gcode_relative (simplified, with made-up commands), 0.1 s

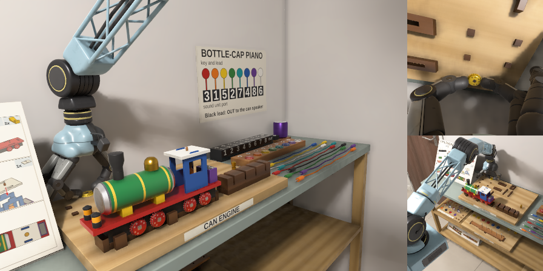R 919 271 32, 6 2 -100, -26 97 0, 23, tips 0 -25 158, 30 118 163, 0 21 160, -30 118 162. Camera 229 402 280, 80 -57 -19, -59 -81 -6

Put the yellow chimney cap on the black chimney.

G91 G1 X-0.7 Y-0.8 Z4.3 A0.0 B0.0 C0.0 S7.7
M100 (index) 0.0 -2.2 1.8
M100 (ring) 0.0 -2.6 2.0
